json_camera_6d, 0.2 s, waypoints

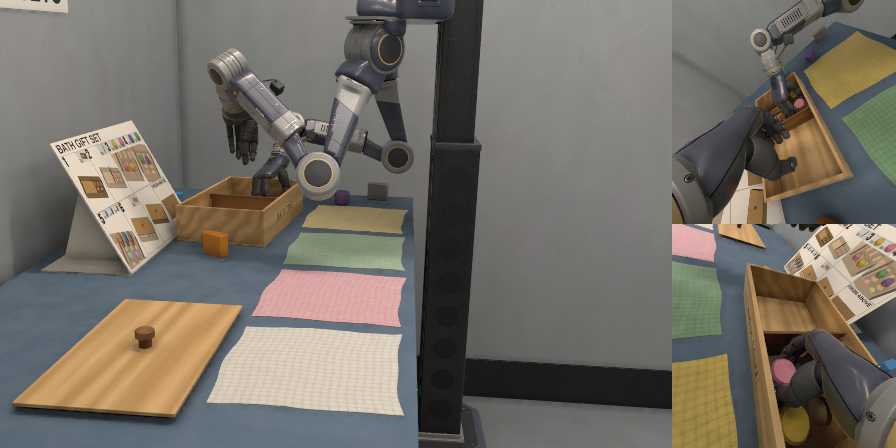R -159 -50 1872, 14 99 5, -70 14 -70, 38, tips 15 20 124, 21 72 125, 4 74 125, -12 67 121, -27 69 110. L -207 -157 1646, -2 97 26, -10 25 -96, 30, tips 15 -24 124, 21 -69 125, 4 -69 125, -12 -70 121, -27 -72 109. Base. Camera 475, 2 -97 -26
{"right": {"position": [-0.159, -0.050, 1.872], "rotation": [0.700, -0.064, -0.712, -0.700, 0.138, -0.701], "gripper": 0.038, "thumb": [0.015, 0.020, 0.124], "index": [0.021, 0.072, 0.125], "middle": [0.004, 0.074, 0.125], "ring": [-0.012, 0.067, 0.121], "little": [-0.027, 0.069, 0.110]}, "left": {"position": [-0.207, -0.157, 1.646], "rotation": [0.995, 0.044, -0.088, -0.097, 0.252, -0.963], "gripper": 0.030, "thumb": [0.015, -0.024, 0.124], "index": [0.021, -0.069, 0.125], "middle": [0.004, -0.069, 0.125], "ring": [-0.012, -0.070, 0.121], "little": [-0.027, -0.072, 0.109]}, "base": [0.000, 0.000, 0.000]}

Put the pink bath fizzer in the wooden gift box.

{"right": {"position": [-0.159, -0.048, 1.873], "rotation": [0.700, -0.063, -0.711, -0.700, 0.138, -0.701], "gripper": 0.023, "thumb": [0.017, 0.037, 0.120], "index": [0.020, 0.060, 0.123], "middle": [0.004, 0.070, 0.124], "ring": [-0.012, 0.068, 0.122], "little": [-0.027, 0.068, 0.110]}, "left": {"position": [-0.207, -0.157, 1.646], "rotation": [0.995, 0.044, -0.088, -0.097, 0.253, -0.963], "gripper": 0.030, "thumb": [0.015, -0.024, 0.124], "index": [0.021, -0.069, 0.125], "middle": [0.004, -0.069, 0.125], "ring": [-0.012, -0.069, 0.121], "little": [-0.028, -0.072, 0.109]}, "base": [0.000, 0.000, 0.000]}
